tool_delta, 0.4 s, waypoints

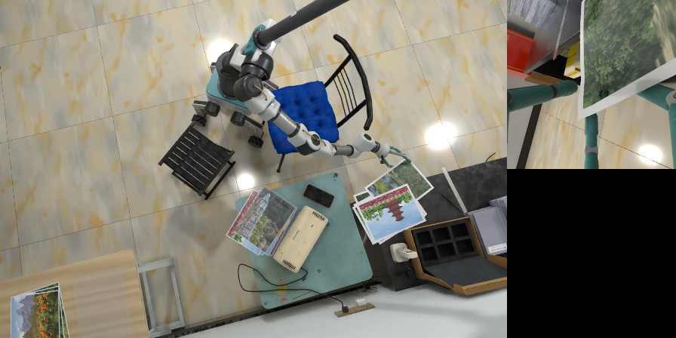R 808 1871 443, 89 38 -28, -34 93 17, 36, tips 0 -25 200, 21 12 200, -21 12 200. Base. Camera 1866, -1 98 21, 100 1 0

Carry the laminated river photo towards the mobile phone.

R492519469495496493501t500500500i500500500m500500500 B500500500
